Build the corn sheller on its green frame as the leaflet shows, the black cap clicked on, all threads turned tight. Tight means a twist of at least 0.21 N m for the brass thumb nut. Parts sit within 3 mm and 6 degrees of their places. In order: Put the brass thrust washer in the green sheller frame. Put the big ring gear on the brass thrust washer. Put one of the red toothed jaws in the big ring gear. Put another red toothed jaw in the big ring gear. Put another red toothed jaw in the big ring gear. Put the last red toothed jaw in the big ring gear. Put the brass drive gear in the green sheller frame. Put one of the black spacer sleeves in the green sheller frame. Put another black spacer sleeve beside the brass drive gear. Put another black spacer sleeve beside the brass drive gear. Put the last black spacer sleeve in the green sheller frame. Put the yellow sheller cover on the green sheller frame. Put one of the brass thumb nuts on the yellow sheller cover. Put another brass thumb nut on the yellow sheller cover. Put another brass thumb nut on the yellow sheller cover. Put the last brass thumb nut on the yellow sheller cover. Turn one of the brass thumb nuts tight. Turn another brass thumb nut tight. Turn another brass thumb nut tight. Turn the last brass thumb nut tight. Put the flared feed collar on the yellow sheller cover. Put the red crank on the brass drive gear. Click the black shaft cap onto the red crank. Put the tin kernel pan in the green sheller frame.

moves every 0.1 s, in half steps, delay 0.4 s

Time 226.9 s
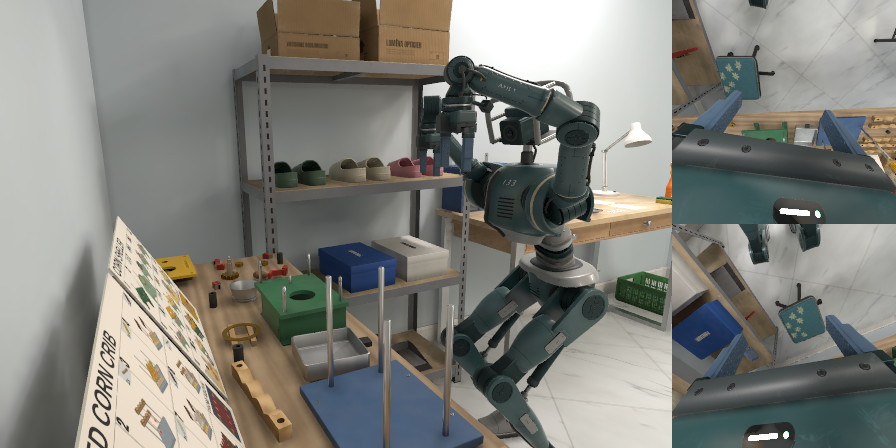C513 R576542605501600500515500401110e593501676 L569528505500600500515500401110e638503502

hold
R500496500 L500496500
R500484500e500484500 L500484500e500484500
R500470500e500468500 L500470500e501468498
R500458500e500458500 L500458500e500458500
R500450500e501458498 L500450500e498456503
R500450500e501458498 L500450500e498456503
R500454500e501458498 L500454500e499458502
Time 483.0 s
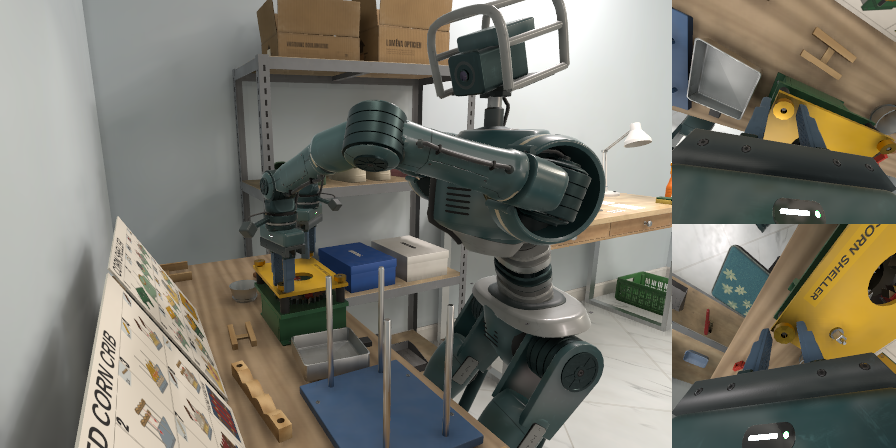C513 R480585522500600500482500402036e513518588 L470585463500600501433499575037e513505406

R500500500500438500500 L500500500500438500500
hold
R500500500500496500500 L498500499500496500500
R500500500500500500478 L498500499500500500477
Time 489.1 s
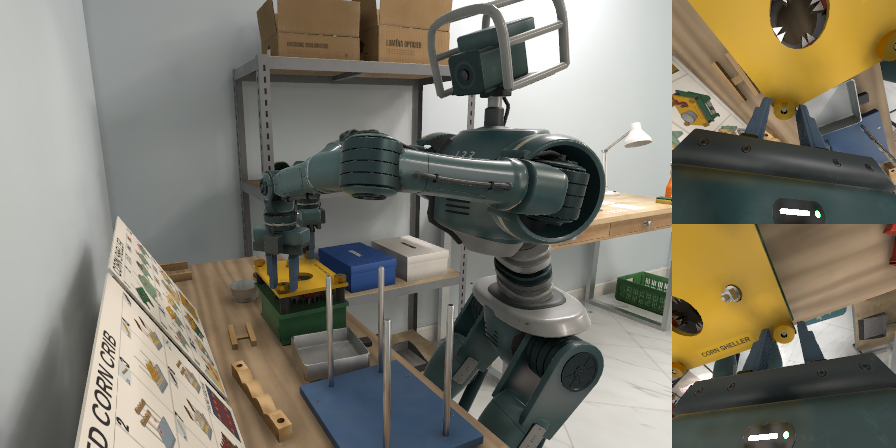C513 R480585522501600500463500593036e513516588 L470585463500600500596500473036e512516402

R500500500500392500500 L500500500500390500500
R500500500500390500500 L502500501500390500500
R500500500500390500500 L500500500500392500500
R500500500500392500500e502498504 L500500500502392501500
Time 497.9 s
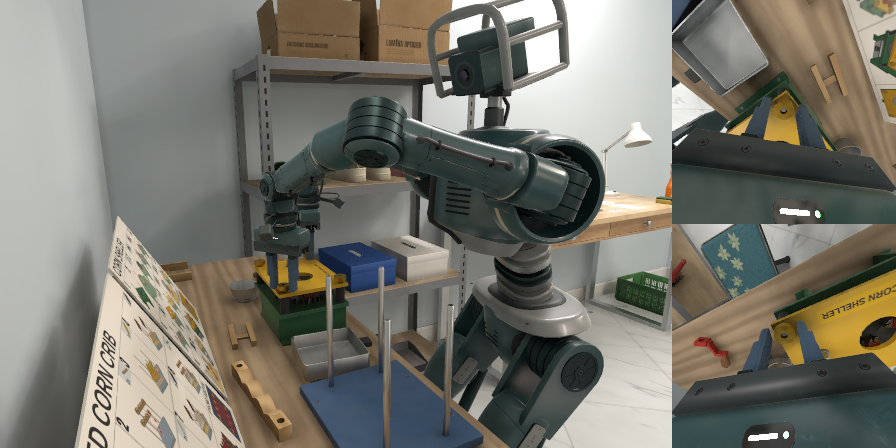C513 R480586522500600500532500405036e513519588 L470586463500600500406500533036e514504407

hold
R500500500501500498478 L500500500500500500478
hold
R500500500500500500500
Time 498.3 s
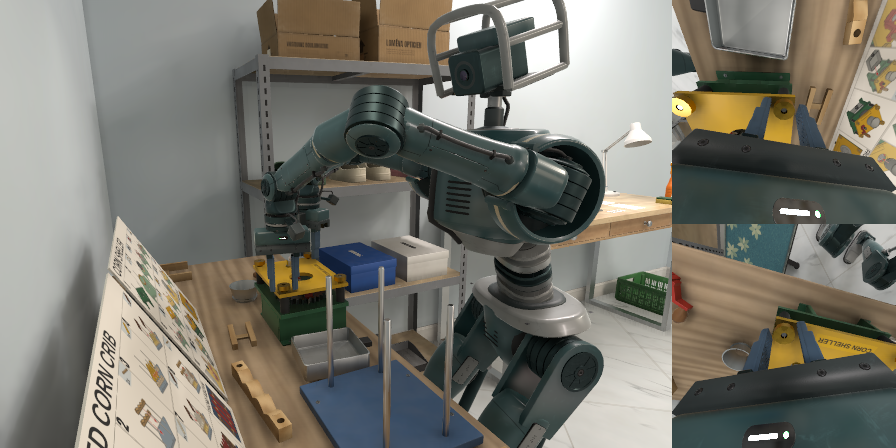C513 R480586522500600500579500439036e513519589 L470586463499600500403499475036e514500410

hold
R500500500500508500500 L500500500500508500500
R500500500500546500500 L500500500500546500500
R500500500500586500500e500496500 L500500500500586500500
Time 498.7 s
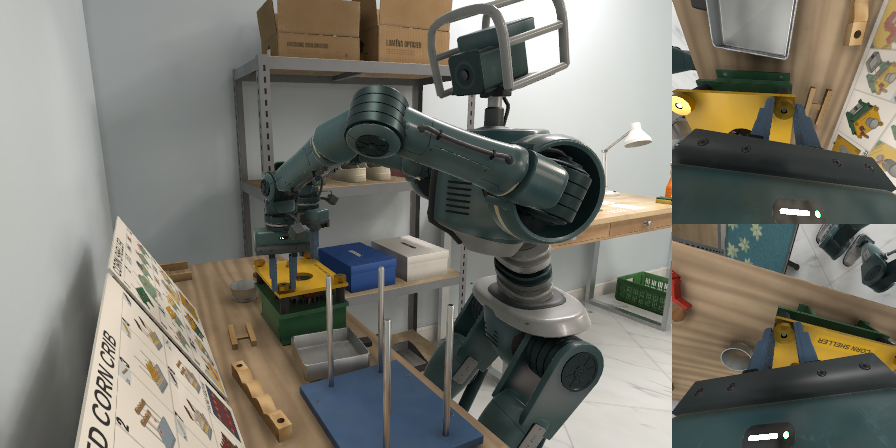C513 R480586522500600501579500439027e513519588 L470586463499600500403499475027e514500410

R500500500500604500500 L500500500500606500500
R500500500500610500500 L500500500500610500500
R500500500500608500500e499492497 L500500500500608500500
R500500500500610500500 L500500500500610500500
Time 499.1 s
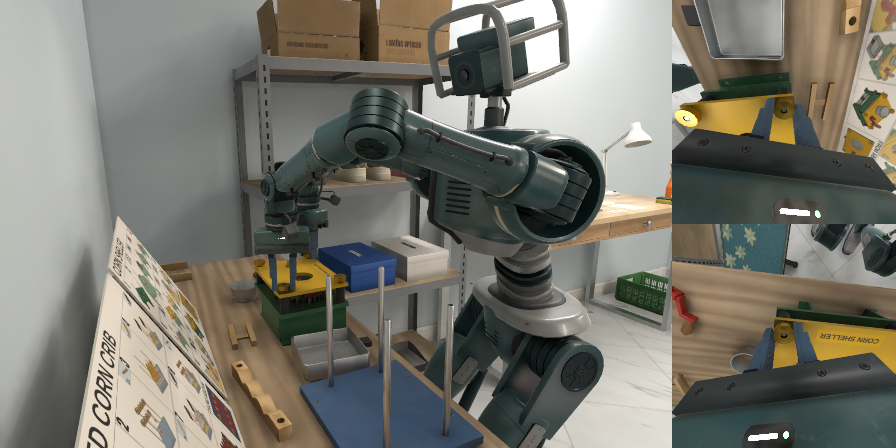C513 R480586522500600500563500422027e513519588 L470586463500600500400500498027e514501409

R500500500500608500500 L500500500500608500500
R500502500500608500500 L500500500499608502500
R500502500500608500500e500496500 L500500500499608502500
R500502500500610500500 L500500500499608502500
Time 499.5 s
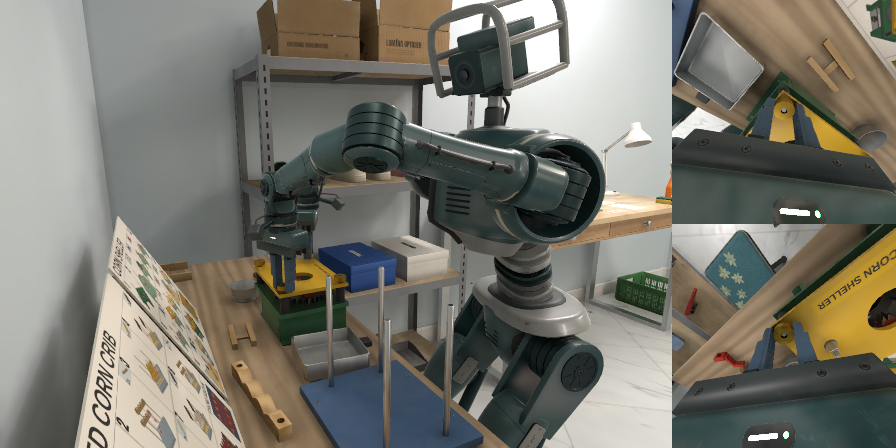C513 R480586522500600501486501401027e512518588 L471586463500600501431500572027e513506406

R502502501500608500500 L499500502500608500500
R502502501500608500500e502496501 L499500502498608499500
R502502501500608500500 L499500502499608502500e498508499
R502502501500610500500 L499500502499610502500
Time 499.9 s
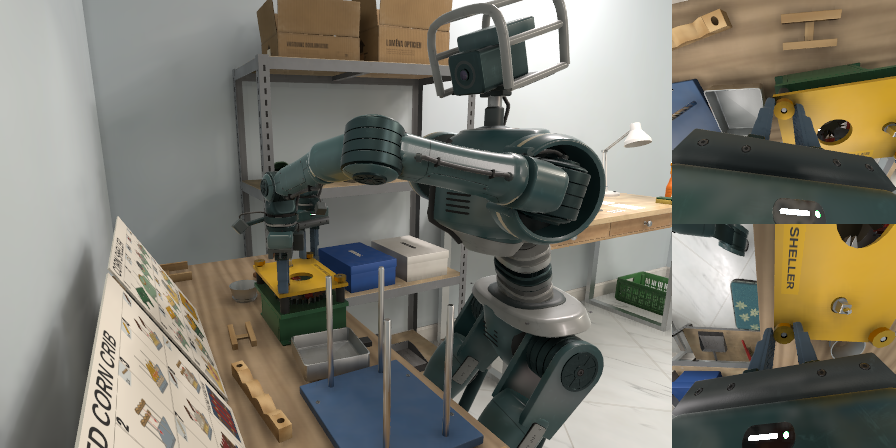C513 R480586522501600501418501443027e512518588 L471586463500600500506500600027e512510404

R502502501500610500500 L499500502499610502500
R502502501500608500500 L499500502500608500500
R502502501500608500500e502496501 L499500502500610500500
R502502501500610500500 L499500502499610502500
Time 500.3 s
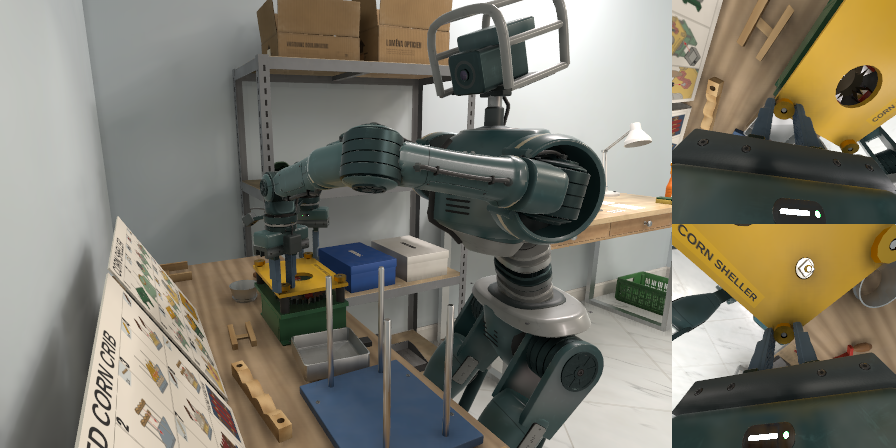C513 R480586522501600501402501521027e512517588 L471586463500600500577500564027e512513403

R502502501500610500500 L499500502499608502500
R502502501500608500500 L499500502500608500500e501502498
R502502501500608500500e499494497 L499500502500610500500
R502502501500608500500 L499500502500610500500
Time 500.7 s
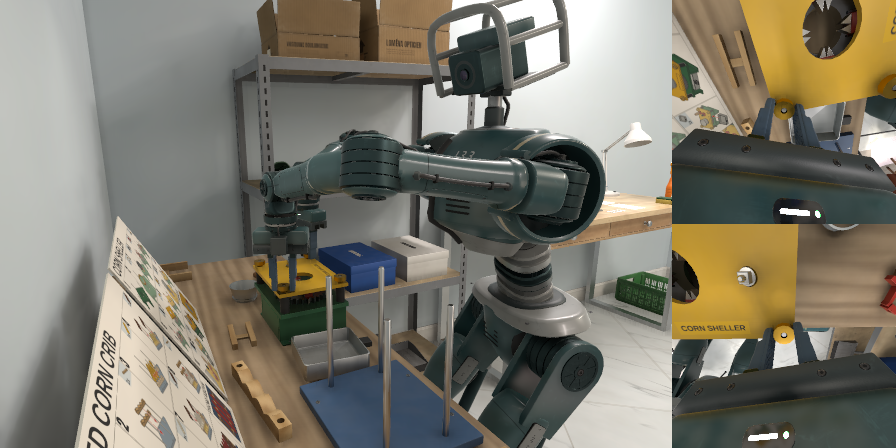C513 R480586522501600500449500586027e513517588 L470586463500600500599500487026e512516402

R502502501498610499500 L499500502500610500500
R502502501498610499500e502496501 L500500500500610500500
R500502500498610499500 L500500500500608500500
R500502500500608500500 L500500500499608502500
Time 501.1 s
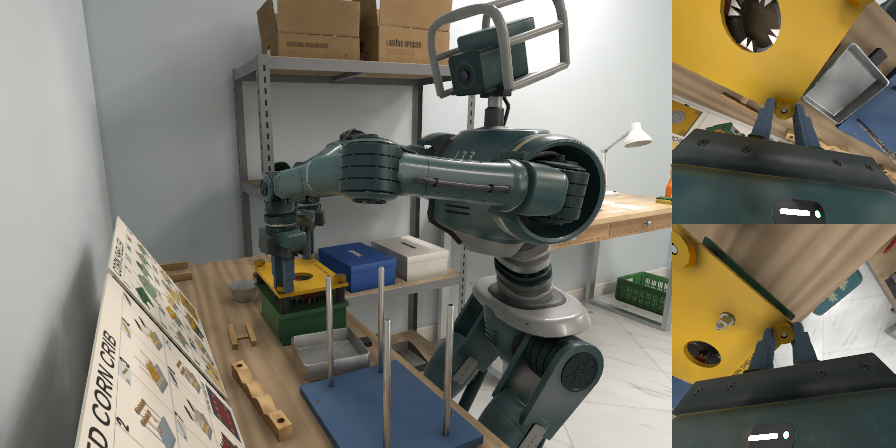C513 R480586522500600500528500596027e513516588 L470586463500600500558500419026e512517402

R500502500500608500500 L500500500499608502500
R500502500500602500500e499492497 L500500500500602500500
R500502500500562500500 L500500500500562500500
R500502500500522500500 L500500500500522500500
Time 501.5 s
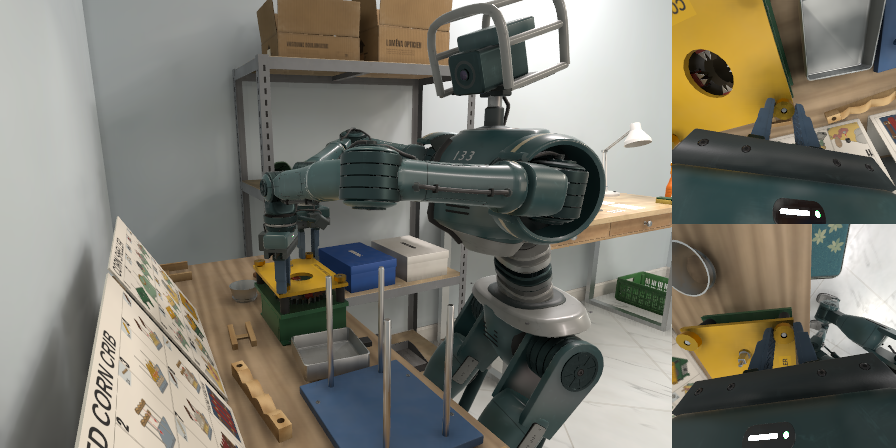C513 R480586522500600500590500544027e513515588 L470586463500600500480500402026e511520401

L500500500500504500500
hold
R500502500500500500510 L500500500500500500510
hold
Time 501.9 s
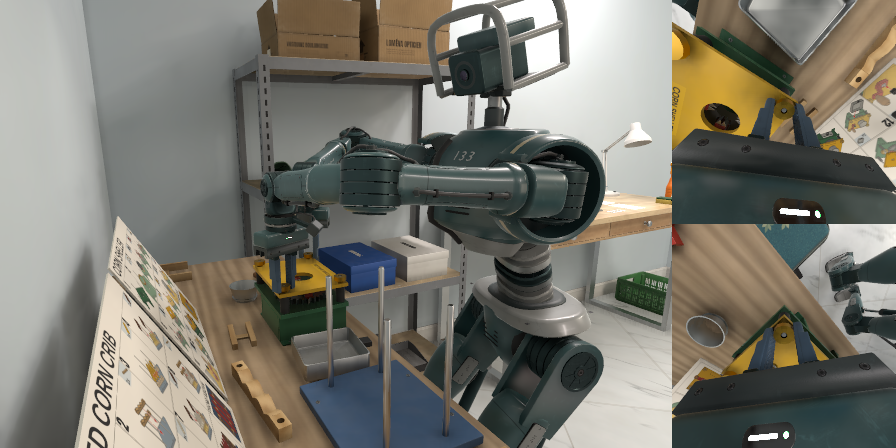C513 R480586522500600501599500488027e513514587 L470586463500600500429500430026e511521400

R500500500
hold
R500498500500492500500 L500500500500492500500
R500500500500454500500 L500500500500454500500
